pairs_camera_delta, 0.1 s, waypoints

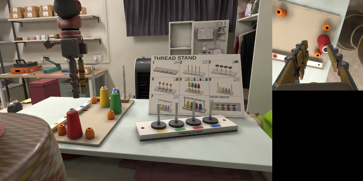R -208 -1 689, 5 97 25, 4 25 -97, 46. Base. Camera 1142, -3 -97 -25

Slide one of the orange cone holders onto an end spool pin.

position x=-49 y=+15 z=+3 rotation rx=-0.1 ry=+0.0 rz=+0.7 | base forward=+1 left=-1 turn_left=+0.0
